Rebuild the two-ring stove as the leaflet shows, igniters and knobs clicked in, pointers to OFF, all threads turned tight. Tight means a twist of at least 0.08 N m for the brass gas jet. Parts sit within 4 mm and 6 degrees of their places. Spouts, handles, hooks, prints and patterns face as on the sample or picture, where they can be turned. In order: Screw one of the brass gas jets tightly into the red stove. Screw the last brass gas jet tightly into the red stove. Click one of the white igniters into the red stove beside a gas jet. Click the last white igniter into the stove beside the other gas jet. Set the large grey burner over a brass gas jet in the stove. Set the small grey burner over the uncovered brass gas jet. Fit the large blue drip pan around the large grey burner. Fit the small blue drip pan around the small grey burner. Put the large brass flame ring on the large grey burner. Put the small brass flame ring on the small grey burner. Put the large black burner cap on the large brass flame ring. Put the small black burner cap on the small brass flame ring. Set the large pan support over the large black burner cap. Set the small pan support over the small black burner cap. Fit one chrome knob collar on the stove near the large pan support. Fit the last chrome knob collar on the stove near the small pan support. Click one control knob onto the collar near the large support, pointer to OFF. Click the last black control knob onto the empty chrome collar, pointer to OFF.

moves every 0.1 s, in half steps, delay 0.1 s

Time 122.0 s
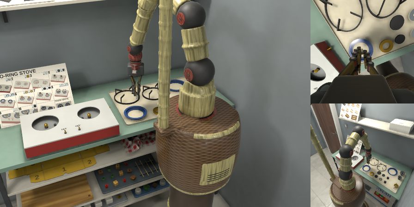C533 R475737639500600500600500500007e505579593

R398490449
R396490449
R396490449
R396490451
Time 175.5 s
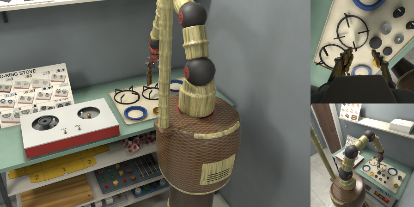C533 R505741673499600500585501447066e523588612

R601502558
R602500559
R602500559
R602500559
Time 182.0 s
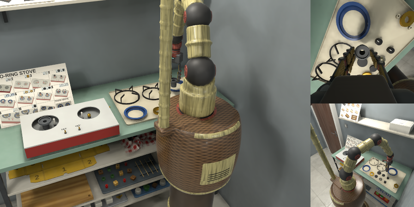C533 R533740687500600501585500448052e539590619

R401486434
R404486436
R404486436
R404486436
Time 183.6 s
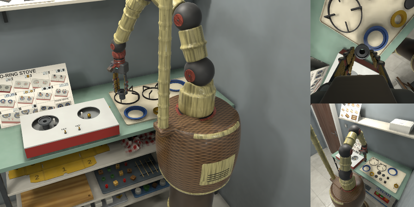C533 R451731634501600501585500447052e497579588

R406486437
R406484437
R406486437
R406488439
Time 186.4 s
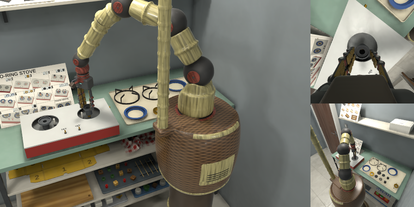C533 R408741607500600500585500447052e471593574

R504520499
R504516499
R504514499
R502510500
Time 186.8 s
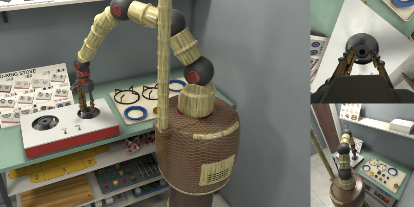C533 R408745607500600500585500447052e470596575

hold
hold
R502496500
hold
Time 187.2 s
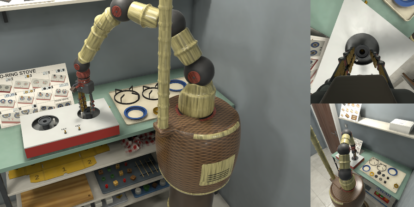C533 R408746607500600500585500447052e469597575

hold
hold
hold
hold
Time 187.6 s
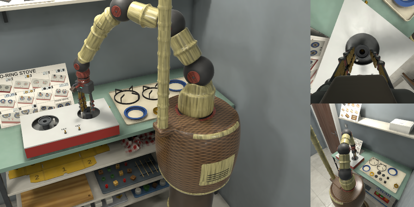C533 R408746607500600500585500447052e469597575

hold
hold
hold
R504496499500500500512
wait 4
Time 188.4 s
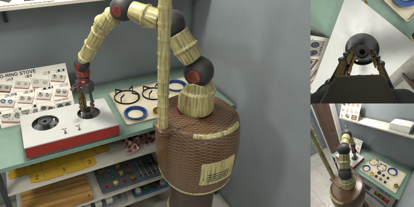C533 R408746607500600500585500447054e469597575

hold
R502496498
hold
hold
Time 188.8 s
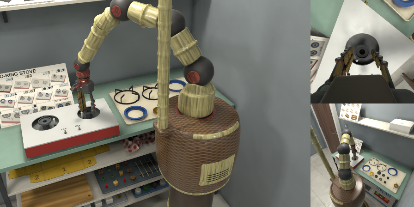C533 R408746607500600500585500447064e469597575

hold
R504482499500500500464
R506470501
R516462511500500502500
R535468524
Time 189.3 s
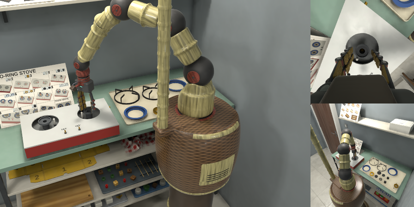C533 R408743607500600500585500447064e470595575

R557476549500496500500
R575486568500492500500
R585494579500488500500
R589498580500486500500
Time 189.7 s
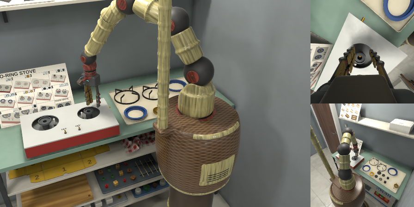C533 R418739616499600500586501450046e477590579

R591502580500484498500
R591504578500482498500
R589504580502480500500
R589504580502480500500
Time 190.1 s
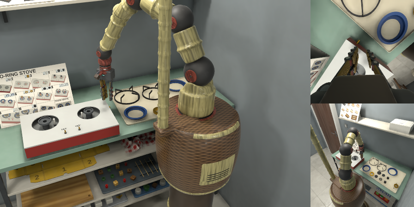C533 R436740632499600499591500459028e486589589

R591504580502482500500
R591502580502482500500
R591504580502482500500
R589504582502480498500
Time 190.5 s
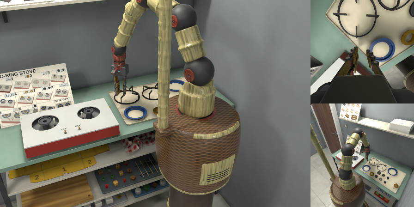C533 R454741649499600500596501472028e496589599

R589504582502480498500
R587504580502480500500
R589504580500482500500
R591504580500482500500
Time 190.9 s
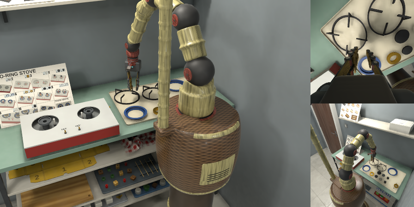C533 R469743663499600500599501483028e505592608

R591504582502482500500
R589504580502482500500
R589504580502480498500
R589504580502480498500
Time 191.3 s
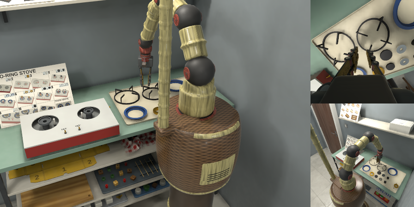C533 R490744682499600499600501498028e516596617

R589506580502482500500
R587506580502486500500
R586510576502488500500
R579514569502492500500
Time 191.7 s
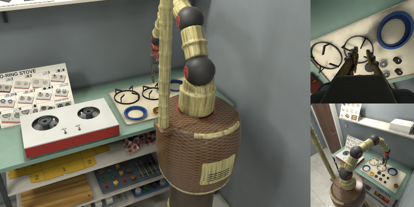C533 R507746698499600499599501510028e526602626

R562518554
R543520537
R521516519
R507510505
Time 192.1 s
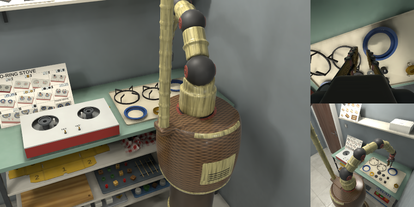C533 R521750710499600499599501514028e533611632

R500502500
hold
hold
hold
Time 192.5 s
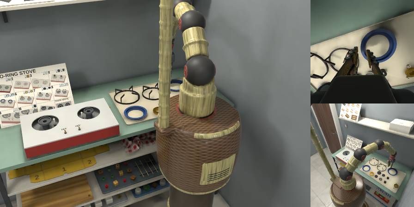C533 R522752711499600500599501514028e534612633

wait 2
R497496496500498500500
hold
R497496496
hold
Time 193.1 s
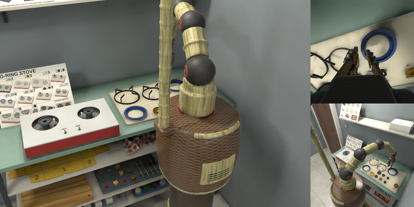C533 R522752711499600500599501515028e533612633

hold
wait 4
R499510496
R497526496500502498500
R499540494
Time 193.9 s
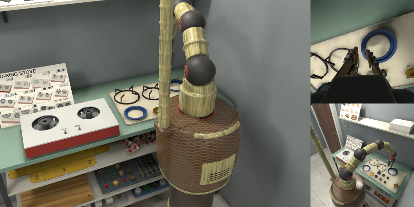C533 R522754711499600500599501515028e533613633

R499540496
R499534496
R500524498
R500514498
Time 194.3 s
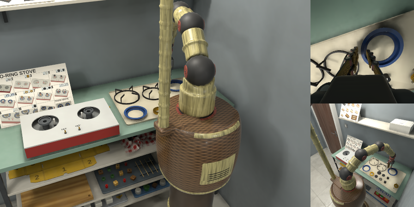C533 R521762711500600499599500514028e532619636

R501508496
hold
R500498498
R500496498502500500478
hold
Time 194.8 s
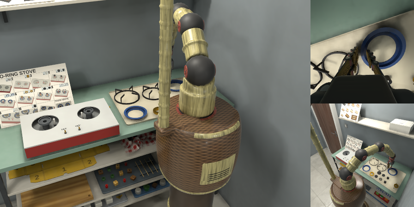C533 R522764711500600500599500514028e532621636

hold
hold
hold
hold
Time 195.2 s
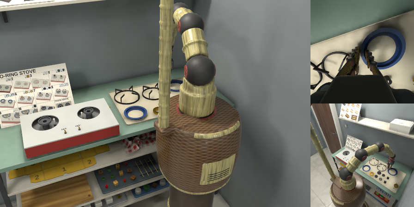C533 R522764711500600500599500514020e532621636

hold
hold
hold
hold
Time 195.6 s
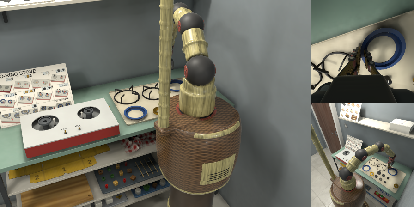C533 R522764711500600500599500514011e532621636

hold
hold
R500478498498500500500
R500454498
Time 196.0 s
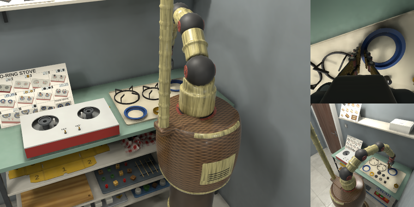C533 R522764711500600500599499514011e532621636

R500420500
R497402496500500500500
R488398488
R472410477
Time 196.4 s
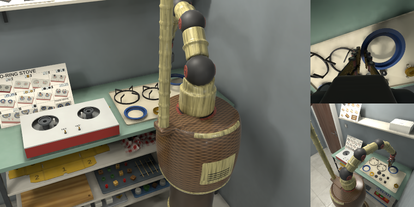C533 R521749711500600500599500514011e533611633

R448430456500496500500
R425446440500494500500
R412466424498492498500
R407478421498490498500
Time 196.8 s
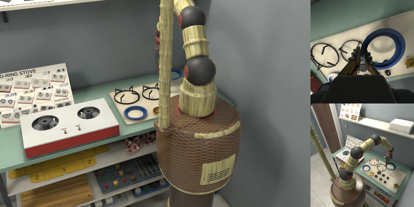C533 R510736702499600500599500517011e529598625

R407488421498486500500
R407490423500486500500
R409490422500484500500
R409492422500484500500
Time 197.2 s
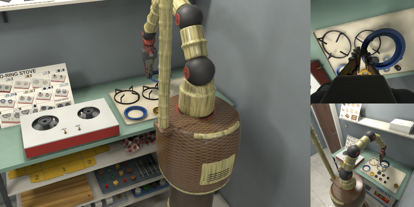C533 R491734686500600500597500525011e518592617

R409494420498484502500
R409492422498484502500
R410492424498484500500
R410492424500484500500
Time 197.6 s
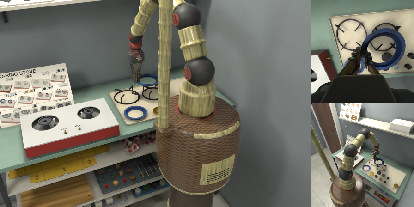C533 R472734671500600500593500536011e508588608

R409492422500484500500
R411492422500482502500
R411492422498482502500
R412492424498484502500
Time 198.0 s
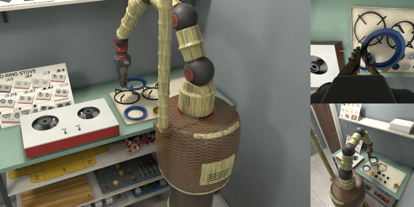C533 R453733655500600500588500547011e498587600

R410492424498484500500
R410492424500484500500
R409492422500484500500
R411492422500484502500
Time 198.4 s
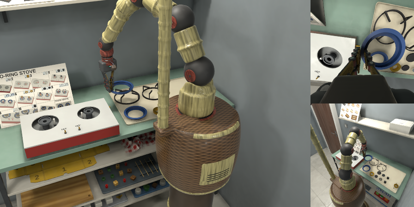C533 R434732640500600500582500557011e488587592

R411492422498484502500
R412490424498484502500
R410490424500484500500
R412494424500482500500
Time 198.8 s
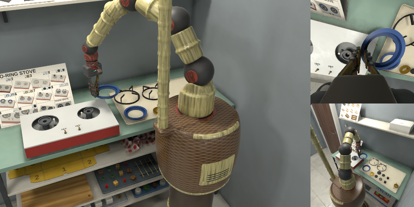C533 R415731625500600499575500566011e479589583

R410492424500482502500
R410492424500484502500
R411490422500484502500
R411492422500484500500
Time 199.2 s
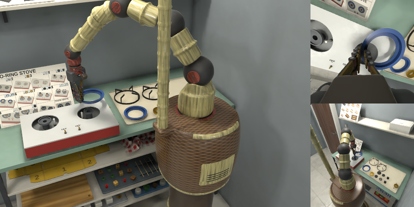C533 R396731610501600500567500574011e469593575

R410490424498484502500
R410492424498484502500
R412492424500484502500
R411492422500486502500
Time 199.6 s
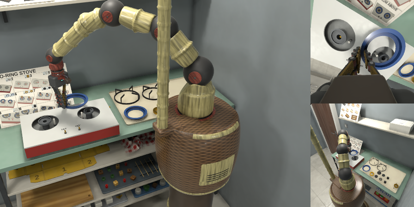C533 R377730594500600499558500581011e460599567

R411492422500488502500
R412494424500490502500
R414498428500492502500
R421504431
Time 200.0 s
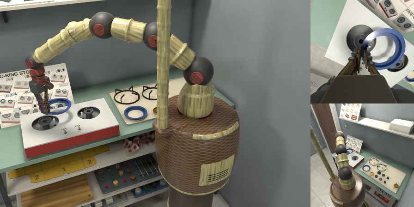C533 R358729579500600500551500586011e451610558

R437510444
R459514460500498502500
R480510479
R495506493
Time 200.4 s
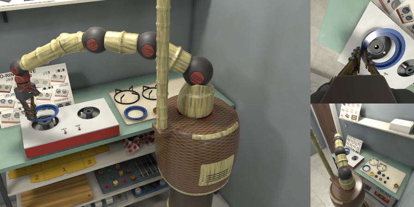C533 R345733569500600500550500587011e443623552

hold
R506498499
hold
hold
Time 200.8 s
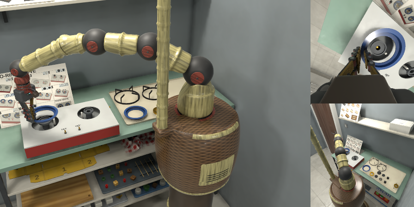C533 R345734569499600499550501587011e443625552

hold
hold
hold
R508492501
hold
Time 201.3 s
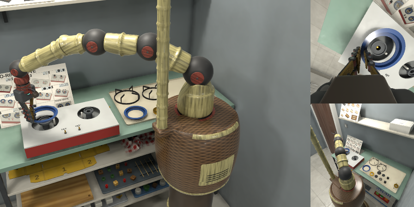C533 R345734568500600500550501587011e443625552

R508494501
hold
hold
hold
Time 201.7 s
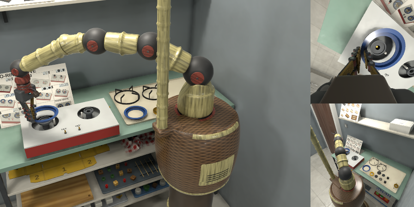C533 R345733569499600500550501587011e443624552

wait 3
R505510495502500498500
R505524493
R505538495
R504536497
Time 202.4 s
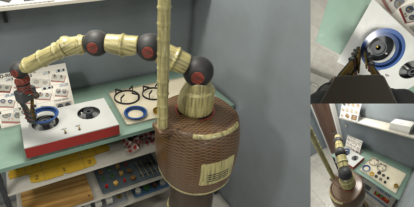C533 R346736568501600500550500587011e442627552

R506530499
R506520499
R506514499
R506514499
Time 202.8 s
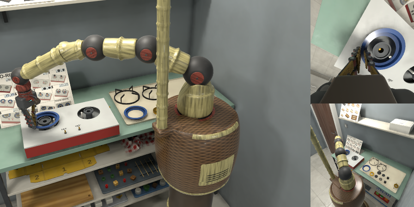C533 R345743568501600500550500587011e441632552

R504512499
R504506497
hold
hold
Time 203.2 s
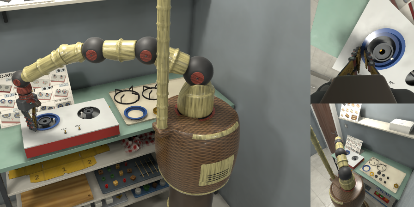C533 R345747568501600500550500587011e441634552

R504494499
hold
hold
R504496499500500500513
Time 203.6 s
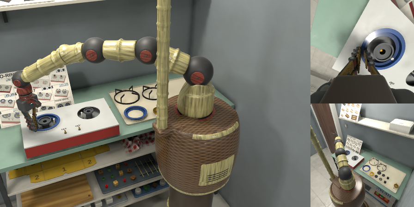C533 R345747568501600500550500587011e441634552

hold
R506494499
hold
hold
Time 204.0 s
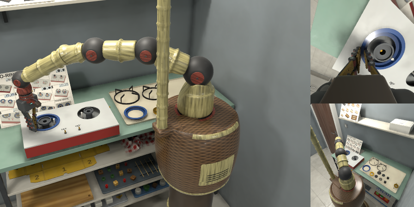C533 R345747568501600500550500587013e441634552

hold
hold
hold
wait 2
R504480499500500502500
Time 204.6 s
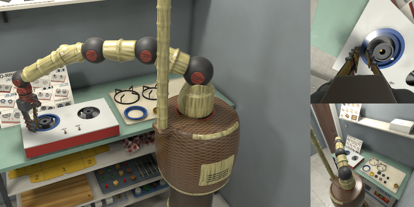C533 R345747568501600500550500587024e441634552

R506464499
R517454505
R536460510
R563470522
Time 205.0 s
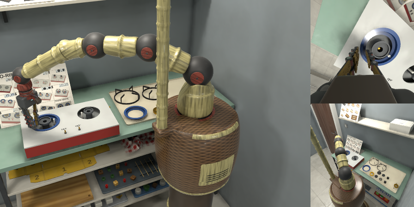C533 R347741569500600500550500587024e442629552

R585476532
R602484539500498500500
R609490542500496500500
R611494542
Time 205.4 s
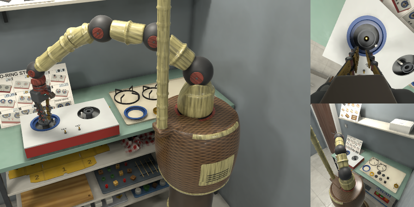C533 R364738575499600500549500587024e450612555

R611496542500496498500
R610496540500496498500
R610498540500496498500
R609498542502496498500
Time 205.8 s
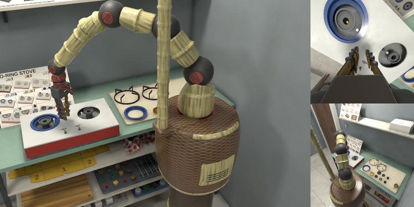C533 R386738584499600500546501589024e460599560

R609498542502496498500
R611498542500496498500
R611496542500496498500
R611496542500496500500
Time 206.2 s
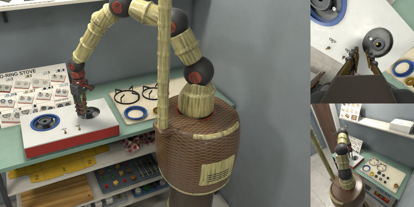C533 R408738592499600500544501590024e470590565

R608498540502496500500
R608498540502496498500
R608498540500496498500
R609498542500496498500
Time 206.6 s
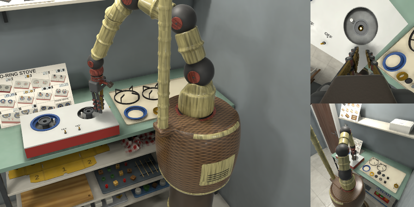C533 R430739600499600500541500591024e481583571

R609500542500496498500
R609506542502496498500
R606512540502496500500
R598526536
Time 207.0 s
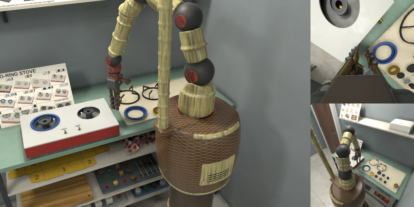C533 R451740609499600500539501592024e491579577

R584540530
R558546520
R532542511
R513528504502498498500
